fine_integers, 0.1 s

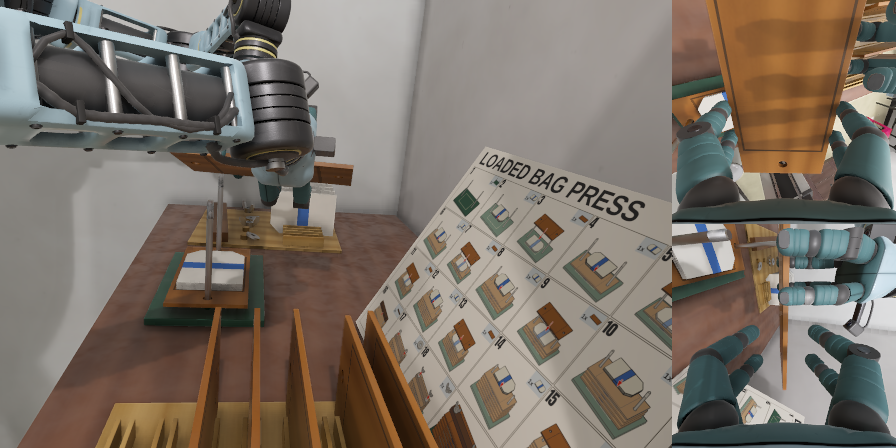R 518 -30 236, 10 94 -31, 1 31 95, 50, tips 19 -33 131, 19 33 131, -19 33 131, -19 -33 131. L 452 40 219, -3 -37 -93, -10 -92 37, 106, tips 19 61 131, 19 -62 131, -19 -62 131, -19 60 131. Base. Camera 517 -639 333, 10 96 -27, 99 -7 10
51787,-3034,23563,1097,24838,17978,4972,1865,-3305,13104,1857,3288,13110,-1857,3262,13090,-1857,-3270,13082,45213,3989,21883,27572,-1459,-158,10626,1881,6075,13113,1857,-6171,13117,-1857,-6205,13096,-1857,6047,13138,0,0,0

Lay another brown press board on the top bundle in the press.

50910,-7147,24504,678,25826,16712,5065,1865,-3315,13090,1857,3386,13117,-1857,3361,13087,-1857,-3357,13092,44750,4722,21925,27687,-2962,-220,9133,1880,4594,13393,1857,-3797,13510,-1857,-3779,13502,-1857,3725,13437,1,-3,2
